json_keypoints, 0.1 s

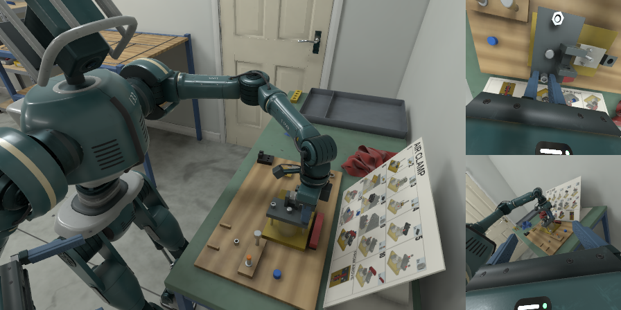R 293 -302 1149, 57 82 -7, 77 -57 -30, 110. L 570 110 967, 0 0 -100, 7 100 0, 19. Base. Camera 600 -424 1542, -33 73 -60, 92 39 -3
{"right": {"points": [224.3, -400.1, 1156.9, 243.2, -265.4, 1168.0, 343.1, -339.0, 1129.1]}, "left": {"points": [570.2, 109.8, 1086.8, 571.2, 129.7, 966.9, 568.6, 90.3, 966.8]}, "base": [0.0, 0.0, 0.000]}

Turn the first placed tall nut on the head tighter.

{"right": {"points": [224.2, -400.0, 1157.0, 243.2, -265.3, 1168.1, 343.0, -338.9, 1129.1]}, "left": {"points": [569.8, 110.6, 1086.8, 571.1, 135.2, 966.8, 567.9, 86.6, 966.7]}, "base": [0.1, 0.0, 0.000]}
